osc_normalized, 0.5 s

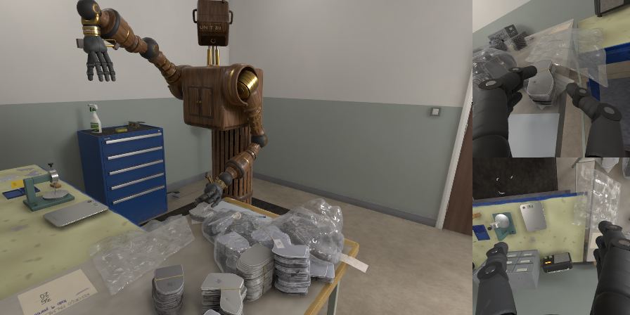R 683 3 561, -3 -1 -100, 2 100 -1, 126, tips 0 -75 145, 23 74 147, 0 74 147, -23 74 147. L 422 290 28, 95 27 -15, 19 -89 -42, 63, tips 0 31 145, 23 -29 147, 0 -49 147, -23 -53 147. Camera 1193 1117 547, -74 -61 -26, -64 77 1

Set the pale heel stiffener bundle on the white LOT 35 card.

[0.000, 0.000, 0.000, 0.000, 0.000, 0.000, -1.00, 0.000, 0.000, 0.000, 0.000, 0.000, 0.000, 0.000, 0.000, 0.000, 0.000, 0.000, 0.000, -0.172, -0.029, 0.210, -0.003, 0.003, -0.089, -0.01, 0.000, 0.000, 0.000, 0.000, 0.000, 0.000, 0.000, 0.000, 0.000, 0.000, 0.000, 0.000]
